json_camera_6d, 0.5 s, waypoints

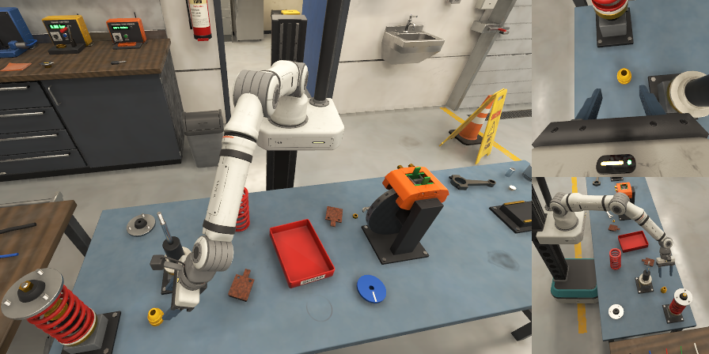R -240 309 656, -58 67 47, -17 -66 73, 62. Base. Camera 1528, 1 -74 -67
{"arm": {"position": [-0.240, 0.309, 0.656], "rotation": [-0.799, -0.344, -0.494, -0.167, -0.662, 0.731], "gripper": 0.062}, "base": [0.000, 0.000, 0.000]}

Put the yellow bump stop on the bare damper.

{"arm": {"position": [-0.300, 0.335, 0.685], "rotation": [-0.807, -0.397, -0.438, -0.077, -0.664, 0.743], "gripper": 0.062}, "base": [0.000, 0.000, 0.000]}
